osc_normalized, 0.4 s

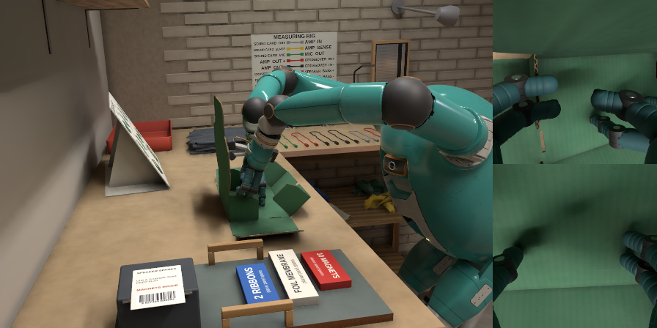R 535 -30 22, 0 -2 -100, 1 -100 2, 91, tips 0 -58 146, 12 51 147, -12 51 147. L 596 84 81, 34 -37 -86, -13 -93 35, 25, tips 0 22 129, 12 -22 131, -12 -19 130. Base. Camera 749 1202 455, -14 -95 -27, -99 16 -3

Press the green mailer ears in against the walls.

[0.000, 0.000, 0.000, 0.000, 0.000, 0.000, -0.34, 0.000, 0.047, 0.002, 0.000, -0.007, 0.000, 0.000, -0.010, -0.008, 0.000, 0.000, 0.000, 0.000, 0.000, 0.000, 0.55, 0.000, 0.000, 0.000, 0.000, 0.000, 0.000, 0.000, -0.007, 0.000, 0.000, 0.000, 0.000]
